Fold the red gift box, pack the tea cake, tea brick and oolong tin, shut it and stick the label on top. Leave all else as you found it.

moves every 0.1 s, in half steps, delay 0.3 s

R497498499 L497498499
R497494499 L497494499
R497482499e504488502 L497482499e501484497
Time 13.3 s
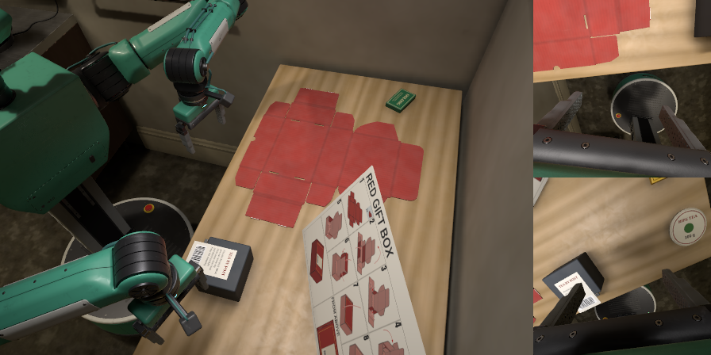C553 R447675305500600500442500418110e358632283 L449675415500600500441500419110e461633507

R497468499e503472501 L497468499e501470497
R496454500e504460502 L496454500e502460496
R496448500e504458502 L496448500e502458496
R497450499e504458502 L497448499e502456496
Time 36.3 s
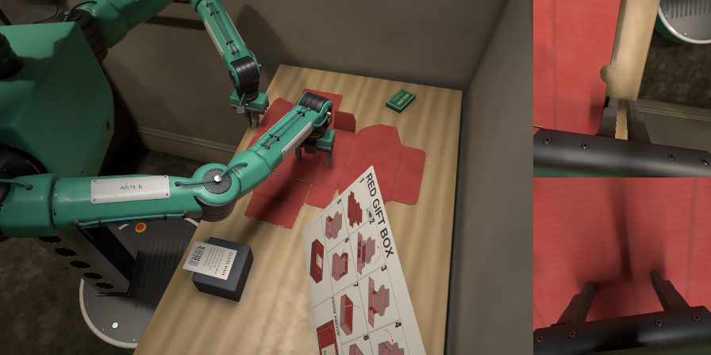C553 R519725432501600500595499468079e461657359 L472724470500600500406500535014e428632544

L500498500
L503500501
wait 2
L497498499
hold
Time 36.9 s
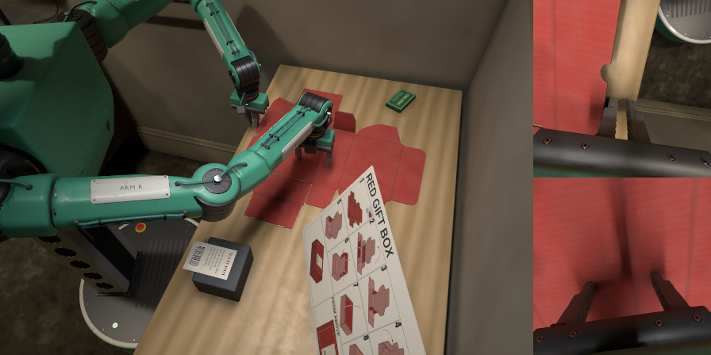C553 R519725432501600500595499468079e461657359 L472724471500600500406500535014e428632544

L502498499
R499518498 L507500496500502500500
L510500494
L512500493
L513492494
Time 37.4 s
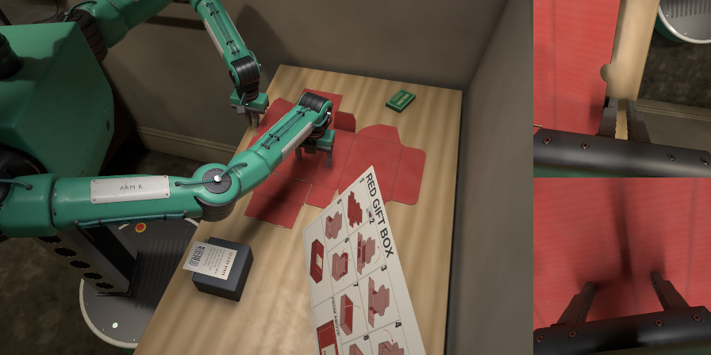C553 R519725432501600500595499468080e461657359 L473724471500600500406500535014e429632544

L516480492
L522470491
L530464488
L540464484
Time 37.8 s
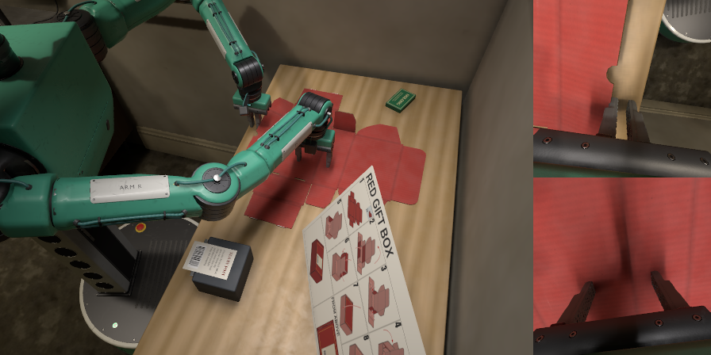C553 R519725432501600500595499468079e461657359 L475722470500600500407500536013e430632543

L545466481
L556474476e537484472
L566486473
L570504472
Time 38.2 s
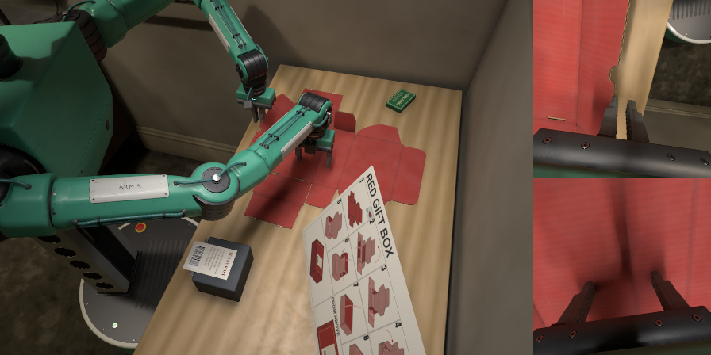C553 R519725432501600500595499468079e461657360 L480715468500600500407499536012e433629541

L570522472
L562542475
L551562480
L532558487
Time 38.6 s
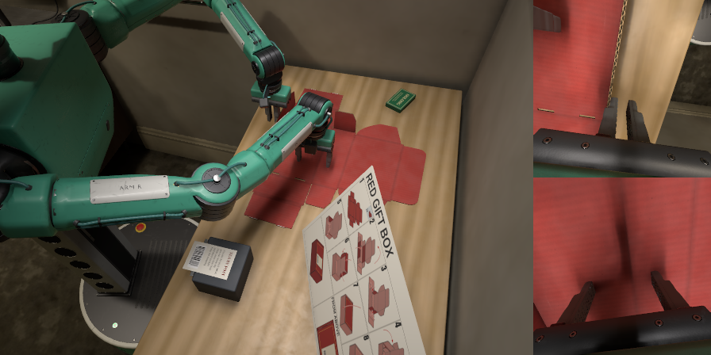C553 R519725432501600500595499468080e461657359 L493713463500600500407500536013e442629533

L516542495
L497510507500498500504
L477464524501496502500e476474529
L474422538501480502516e464456540
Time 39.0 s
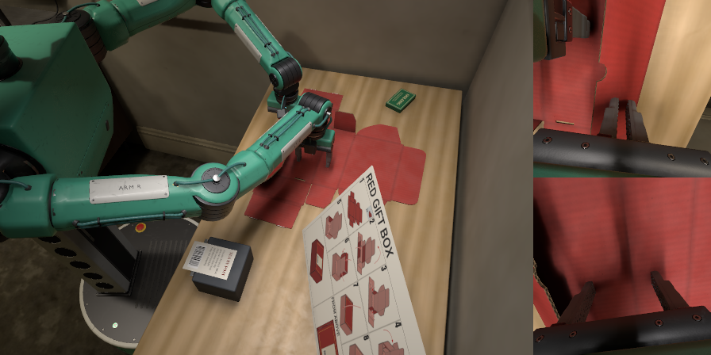C553 R519725432502600500595498467078e461658360 L501720459501600500407501536011e447633527

R498518497 L489396542500458500500e462454538
L501412532500456500500
L504456514500476500500
hold
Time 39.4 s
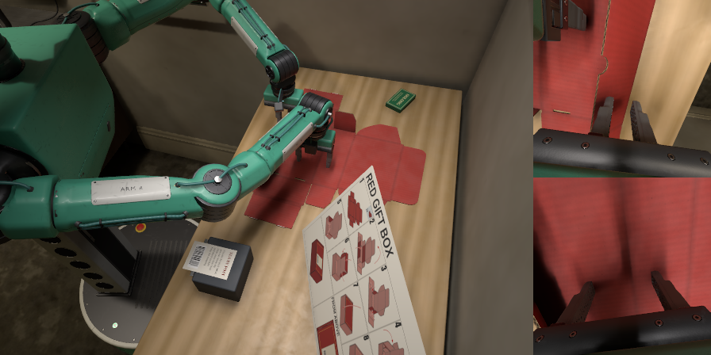C553 R519725432500600500595500468080e461658359 L498706466500600500402500521030e441625534

L499500498
hold
hold
hold
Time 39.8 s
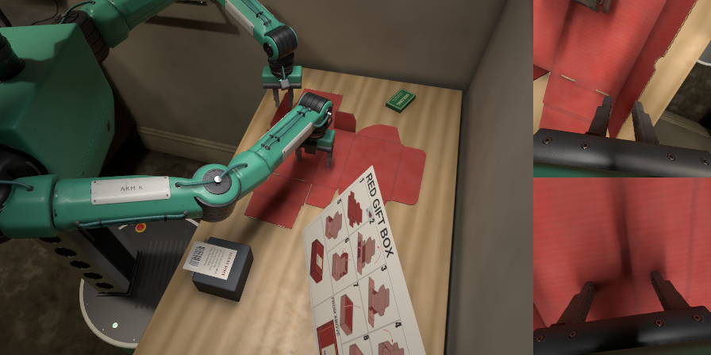C553 R519725432501600500595500468080e461658359 L499701468500600500401500511030e439623536

R497478483497514495495
R494444468498530497484 L502500499500496500508
R494446449500548496500 L508498490496474498500
R490474435501560497490 L515498483495452496509
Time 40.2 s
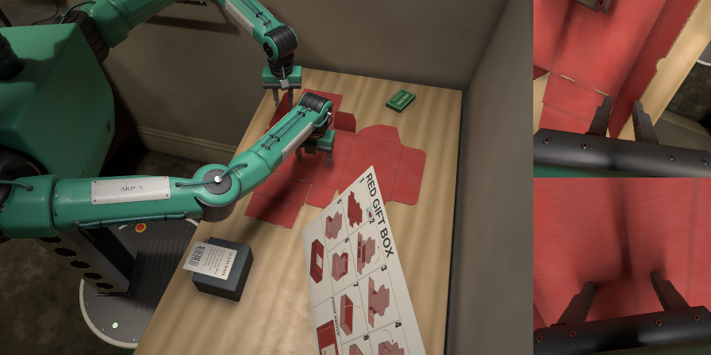C553 R519725431501600500594499467080e461658357 L499701468500600500401500511030e439623536

R489494431502566499500 L522502482494440494500
R492500434502568499490e498510440 L524504482492438495507e511504488
R490502435500568500500 L522504486492440495500e513500487
R490498435500568500490 L522502486492440495507
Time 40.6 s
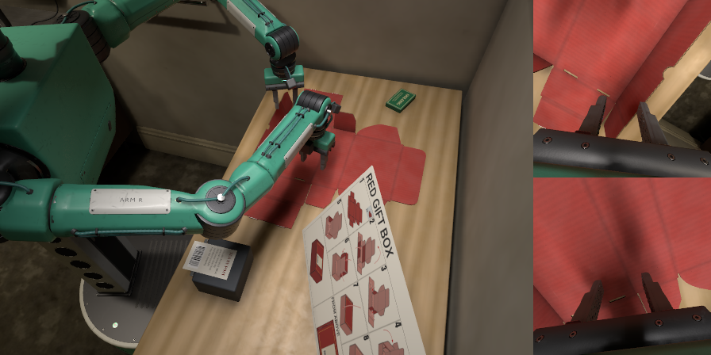C553 R518717420502600499575498434053e463658342 L502701466502600498401502486044e440625535

R490498435503568501500 L524502485492440495500
R493498436503568501490 L524504482492440495508
R491502433501568502500 L523508481494438494500
R489504434500568500490 L528514480494440494510
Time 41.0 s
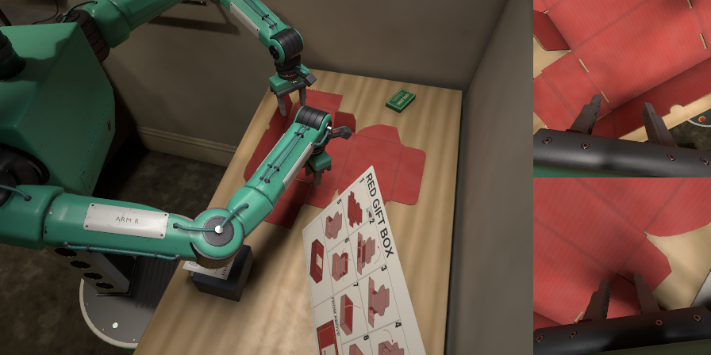C553 R516717407502600499533499406034e462661328 L507702463507600494417503444058e442625533

R491518437500564500500e482518452 L531536474492448495500e527518468
R493536443500554500500 L534562467495458496509
R494544464500532500500 L535584461498474497500
R497538488 L530594462
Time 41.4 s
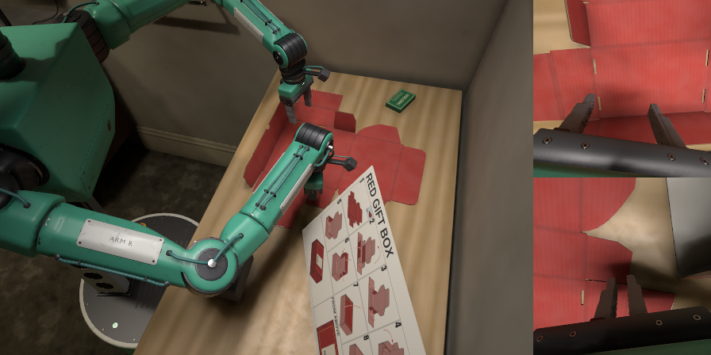C553 R515718392501600500483500401014e458665316 L513705459514599494450501414076e446628529

R499520498500502500500 L517578475
L504554491e512526478
L498528501
R498506501
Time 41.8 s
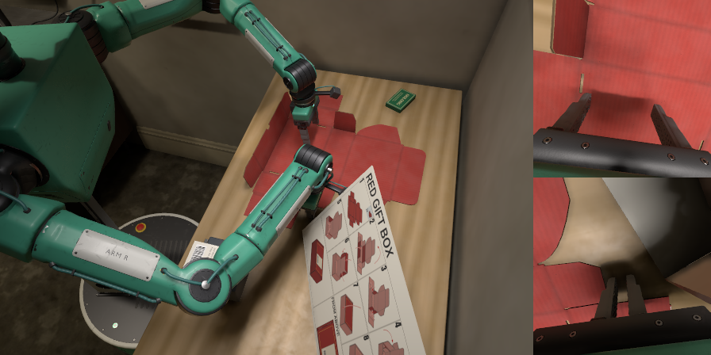C553 R515725386500600500464500407013e456669314 L520723451516599494464500407085e453637519

hold
hold
R506502506 L497520502
R512500511 L498518501
